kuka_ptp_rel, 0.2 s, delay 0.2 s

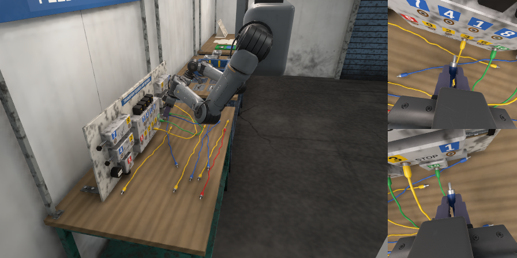R joints 10 -6 40 100 -48 -85 8, 486 -407 216, 37 0 -93, 0 -100 0, 14. L joints 26 -1 -50 83 -25 -88 80, 494 -66 218, 37 4 -93, 10 -99 0, 14. Torso joints 688. Base. Camera 38 1190 871, 20 -85 -49, -98 -22 -2

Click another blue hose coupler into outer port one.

R: PTP_REL {A1 0.60, A2 3.53, A3 -4.16, A4 -5.27, A5 3.57, A6 3.86, A7 0.57}
R: GRIP(0.2)
L: PTP_REL {A1 3.01, A2 -1.12, A3 -0.48, A4 -5.45, A5 -1.63, A6 3.19, A7 0.81}
L: GRIP(0.4)
